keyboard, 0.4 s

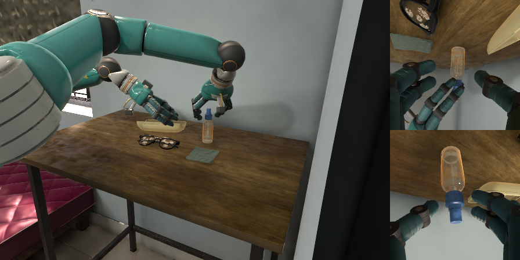R 49 227 796, -15 78 61, -98 -4 -19, 41, tips 0 -29 146, 12 28 147, -12 28 147. L -65 239 793, 81 59 -4, 4 1 100, 48, tips 0 33 146, 12 -32 147, -12 -32 147. Camera 323, 1 34 94, 100 -3 0

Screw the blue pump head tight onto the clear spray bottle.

R> a1 f2 w2 k25 l6
